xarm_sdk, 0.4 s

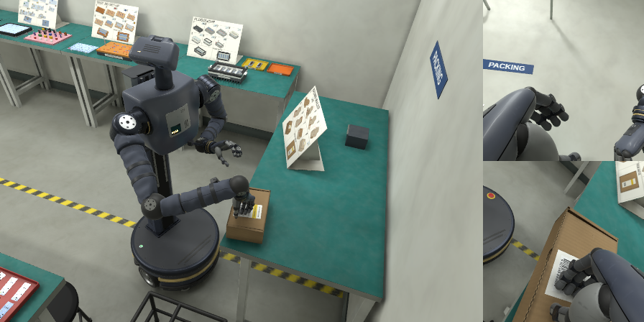R 511 -60 893, 7 -22 -97, -32 92 -24, 18, tips 15 30 124, 21 63 125, 4 64 125, -13 64 122, -27 66 109. L 344 86 995, 91 -37 -20, -36 -46 -81, 46, tips 15 -17 124, 21 -77 125, 4 -77 125, -13 -78 122, -28 -80 109. Base. Camera 1073 -799 1956, -46 61 -65, 77 63 5
right.set_servo_cartesian([511.0, -59.9, 892.6, -166.4, -0.4, -160.8])
right.set_gripper_position(163)
right.move_thumb(14.9, 30.2, 124.2)
right.move_index(21.3, 63.3, 125.1)
right.move_middle(3.9, 64.0, 125.3)
right.move_ring(-12.6, 64.3, 121.6)
right.move_little(-27.3, 66.1, 109.1)
left.set_servo_cartesian([344.1, 85.9, 995.0, -103.7, -33.6, -104.4])
left.set_gripper_position(403)
left.move_thumb(14.6, -16.7, 124.2)
left.move_index(20.8, -77.1, 125.2)
left.move_middle(3.6, -77.4, 125.5)
left.move_ring(-12.5, -77.8, 121.6)
left.move_little(-27.8, -79.7, 109.1)
base.move(0.0, 0.0, 0.0)

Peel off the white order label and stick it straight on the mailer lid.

right.set_servo_cartesian([530.9, -98.6, 933.1, -165.7, -1.0, -161.1])
right.set_gripper_position(240)
right.move_thumb(14.8, 25.6, 124.2)
right.move_index(21.1, 68.0, 125.2)
right.move_middle(3.6, 68.4, 125.9)
right.move_ring(-12.6, 68.8, 121.7)
right.move_little(-27.3, 70.8, 109.1)
left.set_servo_cartesian([345.7, 85.2, 994.3, -103.9, -33.6, -104.3])
left.set_gripper_position(406)
left.move_thumb(14.7, -16.5, 124.2)
left.move_index(20.7, -77.7, 125.2)
left.move_middle(3.7, -77.5, 125.4)
left.move_ring(-12.5, -78.0, 121.7)
left.move_little(-27.8, -79.2, 109.1)
base.move(-0.1, 0.0, 0.0)
